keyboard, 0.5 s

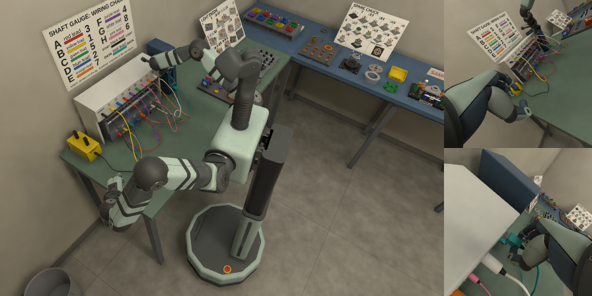R -232 1027 1296, -22 96 16, 49 -4 87, 7, tips 14 25 90, 15 51 92, 5 38 53, -8 37 46. L -291 1004 575, 9 91 40, 40 33 -85, 13, tips 14 -21 90, 14 -58 91, 5 -36 63, -8 -34 56. Base. Camera 2106, 7 79 62, 100 -8 0

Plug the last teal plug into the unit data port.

R> a2 k1 j1 x7 thumb 0 2 -1 index 0 -1 -1 L> a1 s1
